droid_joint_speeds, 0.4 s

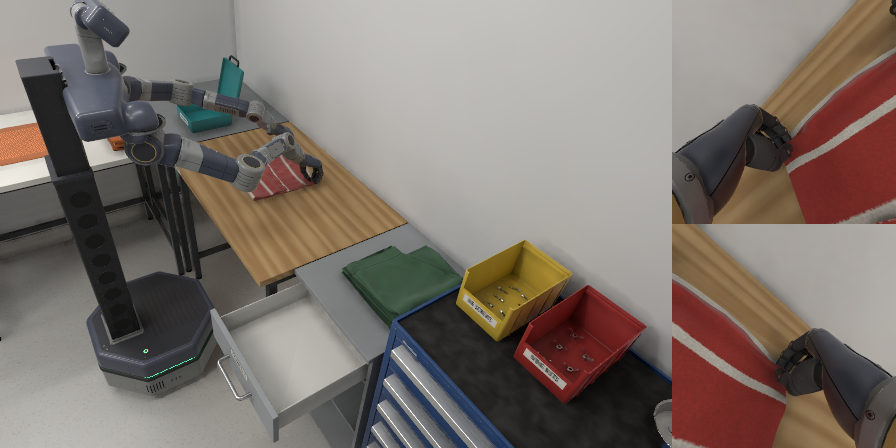R joints 20 69 -87 55 38 -50 49, 696 -128 817, 7 -5 -100, 100 1 7, 1, tips 16 42 122, 21 59 125, 4 58 124, -13 55 122, -28 57 109. L joints 17 70 -87 48 47 -44 35, 711 112 817, 8 4 -100, -98 17 -7, 1, tips 17 -44 121, 21 -60 125, 4 -59 125, -13 -55 122, -27 -57 109. Torso joints 554. Base. Camera -134 -1441 1857, 46 62 -63, 83 -55 8

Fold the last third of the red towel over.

[0.00, 0.00, 0.00, 0.01, 0.00, -0.01, 0.00, 1.00, 0.002, 0.015, -0.010, -0.001, -0.012, -0.005, 0.002, -0.006, -0.002, 0.000, 0.000, 0.000, 0.000, -0.002, 0.000, 0.02, 0.04, -0.07, 0.02, 0.05, 0.01, 0.03, 1.00, 0.005, -0.022, -0.014, 0.001, 0.013, -0.005, 0.002, 0.009, -0.004, 0.000, 0.000, 0.000, 0.000, 0.000, 0.000, -0.003, 0.000, 0.000, 0.000]
